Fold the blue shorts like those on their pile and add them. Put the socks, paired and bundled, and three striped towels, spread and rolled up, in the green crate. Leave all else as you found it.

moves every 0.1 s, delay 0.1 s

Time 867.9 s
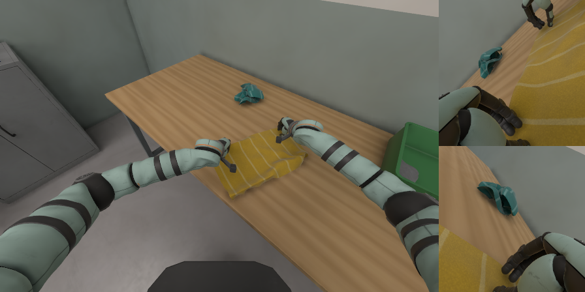C551 R566632379500596529500471596016t513525604i518554605m503553605e601590278 L504632349506598516466517408016t513475604i518446606m503446605e424593292 E500542

hold
hold
L499499499
R499499499
L499499499
hold
L499499499
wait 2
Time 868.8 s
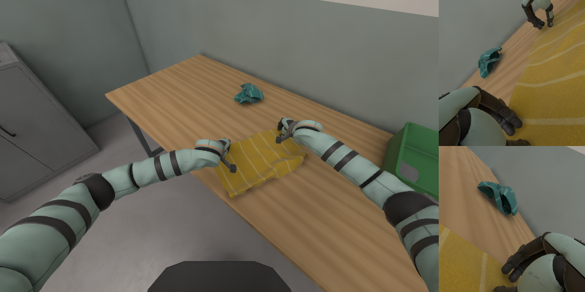C551 R566632379500596529500471596016t513525604i518554605m503553605e601590279 L504632349506598516466517408016t513474604i518446606m503446605e424593292 E500542

R497498500500499500500 L498499499500499499500t500501500
R494499503500498500500 L495500500
R490499505500498500500 L492499501500498500500
R486499507500497500500 L489499502500497500500
R484498509500497500500 L488500502500497500500t499502500
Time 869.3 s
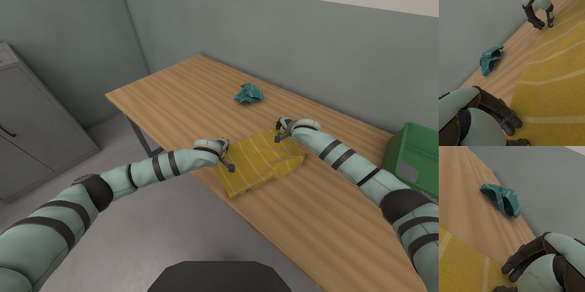C551 R564632381499596529498471596016t513525604i518554605m503553605e599590280 L502632350506598516468517407015t513474604i518446606m503446605e423594291 E500542

R483498509500497500500 L487500502500496500500
R483499509500496500500 L487500502500496500500
R484499509500496500500 L487500502501497500500t499503501
R484499508501497500500 L487500502501497500500
